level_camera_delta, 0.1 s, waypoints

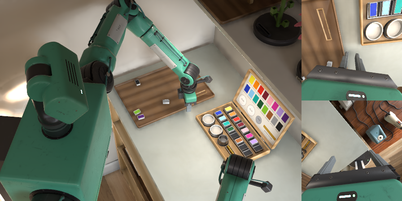R 217 1272 621, 0 100 0, -12 0 -99, 110. L 111 1450 1164, 1 100 -1, 15 -1 -99, 22. Camera 1509, -3 77 64, 100 4 0

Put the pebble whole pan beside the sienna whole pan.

R501501500 L433500553500511500500
